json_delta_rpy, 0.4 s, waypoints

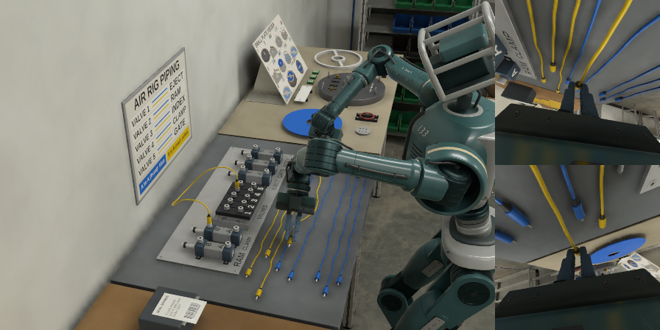R 437 -361 56, 0 -65 -76, 99 -11 10, 12. L 444 197 54, 0 65 -76, -99 -9 -8, 12. Base. Camera 146 1530 1129, 26 -81 -52, -96 -29 -2

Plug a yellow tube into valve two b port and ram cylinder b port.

{"right": {"position": {"x": 38.6, "y": 31.1, "z": 77.2}, "rotation": {"roll": 22.2, "pitch": -9.1, "yaw": -13.3}, "grip": 0.00}, "left": {"position": {"x": 39.5, "y": -9.5, "z": 73.1}, "rotation": {"roll": -21.7, "pitch": -8.5, "yaw": 13.6}, "grip": 0.00}, "base": {"forward": 0.1, "left": 0.0, "turn_left": 0.0}}
